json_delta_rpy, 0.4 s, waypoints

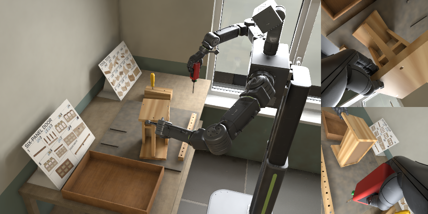R 424 -225 1195, -1 6 -100, 77 63 4, 36, tips 5 16 103, 15 62 105, 3 66 105, -13 58 102, -24 60 92. L 507 183 1104, 20 -98 0, 0 0 100, 9, tips 14 -27 104, 21 -48 106, 6 -49 105, -9 -36 47, -18 -35 42. Base. Camera 175 1445 2134, 21 -78 -58, -96 -28 2

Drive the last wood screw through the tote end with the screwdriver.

{"right": {"position": {"x": -19.0, "y": -10.6, "z": -100.8}, "rotation": {"roll": -0.3, "pitch": 0.0, "yaw": -0.9}, "grip": 0.26, "thumb": {"thumb_x": 7.8, "thumb_y": 45.9, "thumb_z": -22.8}, "index": {"index_x": 2.2, "index_y": -29.1, "index_z": -10.9}, "middle": {"middle_x": 0.8, "middle_y": -18.0, "middle_z": -5.5}, "ring": {"ring_x": 3.0, "ring_y": -5.0, "ring_z": -1.0}, "little": {"little_x": 0.1, "little_y": -0.1, "little_z": 0.0}}, "left": {"position": {"x": -0.1, "y": -0.4, "z": 0.5}, "rotation": {"roll": -0.1, "pitch": -0.1, "yaw": 0.0}, "grip": 0.00, "thumb": {"thumb_x": 7.8, "thumb_y": -45.3, "thumb_z": -33.1}, "index": {"index_x": -8.3, "index_y": 32.6, "index_z": -21.9}, "middle": {"middle_x": -3.0, "middle_y": 25.3, "middle_z": -16.8}, "ring": {"ring_x": -0.1, "ring_y": -0.2, "ring_z": -0.1}, "little": {"little_x": 0.5, "little_y": 0.5, "little_z": 0.4}}}
